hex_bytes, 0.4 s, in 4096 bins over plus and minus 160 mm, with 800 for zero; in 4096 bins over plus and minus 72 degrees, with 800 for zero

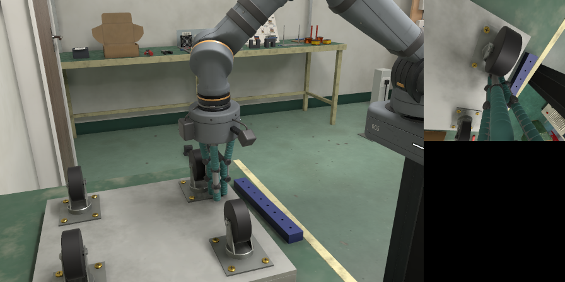R 4 390 715, 2 100 10, 10 -10 99, 15. Base. Camera 1215, -1 36 93, 100 2 0

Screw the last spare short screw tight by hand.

8068018018007F6803C4A800800800
